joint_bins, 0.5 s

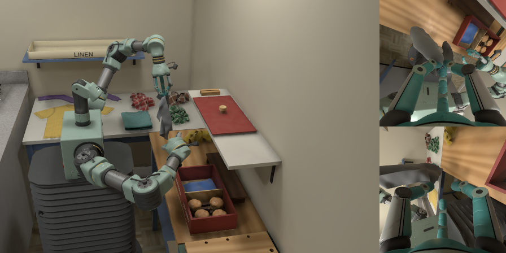R joints 107 59 -98 121 -51 40 -33, 430 -73 226, 10 90 -42, -40 -35 -85, 40, tips 0 -28 146, 24 14 147, -24 14 147. L joints 151 32 -113 89 -73 108 -17, 416 132 399, 13 -24 -96, 80 -55 25, 1, tips 0 9 147, 7 -5 148, -8 -4 148. Torso joints 209. Base. Camera 127 -1540 1156, 22 85 -49, 97 -22 4

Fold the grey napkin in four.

125 119 129 123 140 121 127 71 128 128 128 128 128 128 128 128 128 134 127 120 131 135 124 186 50 128 128 128 128 128 128 128 128 128 128 128 128 128
